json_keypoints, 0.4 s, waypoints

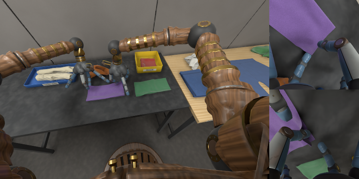R 643 4 29, 0 0 -100, 28 -96 0, 35, tips 0 -27 179, 146 0 158, 1 28 179, -142 0 161. L 628 240 37, -50 0 -87, -87 0 50, 32, tips 0 26 179, 145 0 158, 0 -26 179, -145 0 158. Base. Head -10 54. Camera 110 -11 642, 57 -10 -81, -17 -99 0
{"right": {"points": [642.9, 4.4, 149.5, 635.4, 30.9, 29.4, 650.7, -22.3, 29.5], "thumb": [0.0, -27.3, 178.9], "index": [145.9, 0.1, 157.5], "middle": [1.3, 27.6, 178.5], "ring": [-142.1, -0.1, 161.1]}, "left": {"points": [687.2, 240.0, 141.6, 605.1, 239.7, 50.3, 650.2, 239.6, 24.5], "thumb": [0.0, 26.0, 178.8], "index": [145.3, -0.1, 158.3], "middle": [0.2, -25.6, 178.6], "ring": [-145.1, 0.0, 158.2]}, "base": [0.0, 0.0, 0.000], "head": [-0.172, 0.942]}

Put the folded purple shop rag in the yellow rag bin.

{"right": {"points": [645.5, 4.9, 151.2, 638.7, 28.5, 31.2, 652.4, -19.1, 31.3], "thumb": [0.0, -24.6, 178.8], "index": [145.9, 0.1, 157.6], "middle": [-0.3, 25.1, 179.1], "ring": [-146.2, -0.1, 157.2]}, "left": {"points": [688.8, 240.2, 143.7, 607.4, 239.9, 52.1, 651.2, 239.9, 27.0], "thumb": [0.0, 25.2, 178.7], "index": [145.8, -0.1, 157.9], "middle": [0.4, -25.5, 178.4], "ring": [-145.4, 0.0, 158.0]}, "base": [0.0, -0.1, 0.000]}
